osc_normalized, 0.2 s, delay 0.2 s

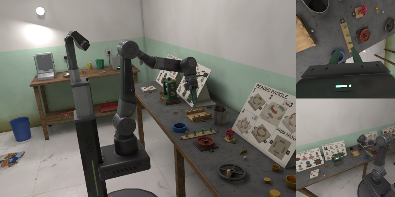R 469 -110 173, -3 -39 -92, -24 -89 38, 38. Base. Camera -163 -1406 688, 25 92 -32, 95 -29 -8

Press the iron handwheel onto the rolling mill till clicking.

[-0.032, -0.228, -0.031, -0.028, 0.105, 0.204, 0.30, 0.000, 0.000, 0.000]
